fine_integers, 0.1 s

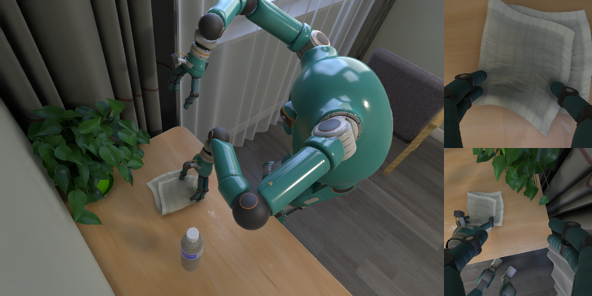R 549 89 304, 34 25 -91, 58 -81 0, 80, tips 0 -49 145, 12 48 147, -12 47 147. L 490 260 22, 36 33 -87, 60 -80 -5, 87, tips 0 52 146, 12 -48 147, -12 -56 147. Camera 421 781 892, -3 -64 -77, -99 -8 11
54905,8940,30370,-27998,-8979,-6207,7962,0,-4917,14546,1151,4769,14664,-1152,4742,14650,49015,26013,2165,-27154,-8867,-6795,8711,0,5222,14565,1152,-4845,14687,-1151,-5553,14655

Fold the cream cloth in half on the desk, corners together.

54953,8936,30351,-27997,-8978,-6206,7971,0,-4859,14509,1152,4832,14653,-1152,4804,14663,47426,24242,2408,-27165,-8744,-6590,5685,0,3496,14558,1152,-3686,14686,-1152,-4036,14754
